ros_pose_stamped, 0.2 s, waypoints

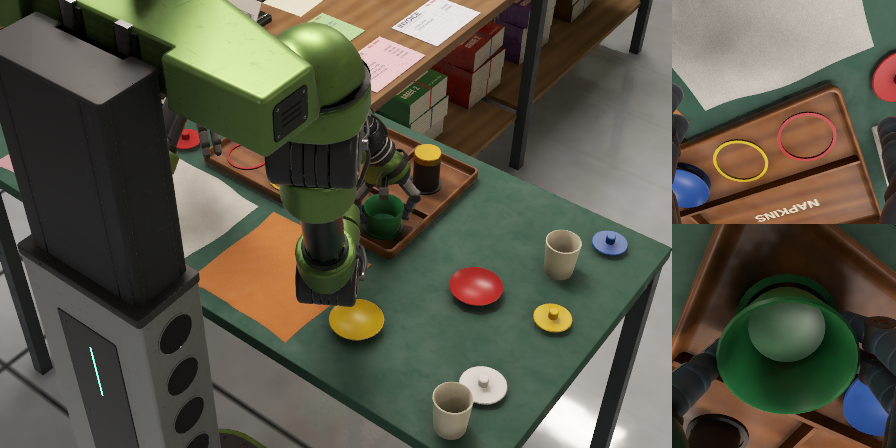R 513 -40 819, 0 0 -100, -60 80 0, 65, tips 0 -41 145, 12 42 147, -12 42 147. L 402 336 923, 0 0 -100, 51 86 0, 126, tips 0 75 145, 12 -74 147, -12 -74 147. Base. Camera -735 -890 2168, 58 45 -67, 61 -79 -1
right_pose: {position: {x: 0.5130, y: -0.0404, z: 0.8190}, orientation: {x: 0.316, y: -0.949, z: -0.001, w: 0.001}}
right_gripper: {position: 0.0653}
right_thumb: {thumb_x: 0.0000, thumb_y: -0.0406, thumb_z: 0.1451}
right_index: {index_x: 0.0115, index_y: 0.0417, index_z: 0.1466}
right_middle: {middle_x: -0.0115, middle_y: 0.0418, middle_z: 0.1466}
left_pose: {position: {x: 0.4021, y: 0.3361, z: 0.9230}, orientation: {x: 0.265, y: 0.964, z: -0.002, w: 0.001}}
left_gripper: {position: 0.1261}
left_thumb: {thumb_x: 0.0000, thumb_y: 0.0752, thumb_z: 0.1454}
left_index: {index_x: 0.0115, index_y: -0.0741, index_z: 0.1465}
left_middle: {middle_x: -0.0115, middle_y: -0.0741, middle_z: 0.1465}
base: {forward: 0.0000, left: 0.0000, turn_left: 0.000}

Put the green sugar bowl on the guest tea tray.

right_pose: {position: {x: 0.5129, y: -0.0404, z: 0.8188}, orientation: {x: 0.313, y: -0.950, z: 0.000, w: 0.001}}
right_gripper: {position: 0.0661}
right_thumb: {thumb_x: 0.0000, thumb_y: -0.0424, thumb_z: 0.1452}
right_index: {index_x: 0.0115, index_y: 0.0432, index_z: 0.1466}
right_middle: {middle_x: -0.0115, middle_y: 0.0433, middle_z: 0.1466}
left_pose: {position: {x: 0.4018, y: 0.3361, z: 0.9240}, orientation: {x: 0.258, y: 0.966, z: -0.001, w: 0.000}}
base: {forward: 0.0009, left: 0.0003, turn_left: 0.000}
